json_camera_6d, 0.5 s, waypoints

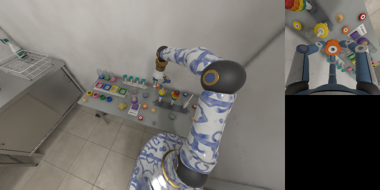R 110 -75 715, -1 60 80, -100 1 -2, 41, tips 0 -28 147, 26 15 146, -23 14 147. Base. Camera 1592, 0 -59 -80
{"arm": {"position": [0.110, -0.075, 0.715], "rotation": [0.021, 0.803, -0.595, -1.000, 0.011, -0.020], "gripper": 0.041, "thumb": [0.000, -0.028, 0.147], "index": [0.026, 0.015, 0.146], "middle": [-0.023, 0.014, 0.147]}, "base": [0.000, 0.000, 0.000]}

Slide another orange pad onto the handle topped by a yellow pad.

{"arm": {"position": [0.160, -0.073, 0.710], "rotation": [-0.135, 0.795, -0.591, -0.991, -0.110, 0.078], "gripper": 0.026, "thumb": [0.000, -0.020, 0.144], "index": [0.014, 0.008, 0.143], "middle": [-0.013, 0.007, 0.143]}, "base": [0.000, 0.000, 0.000]}
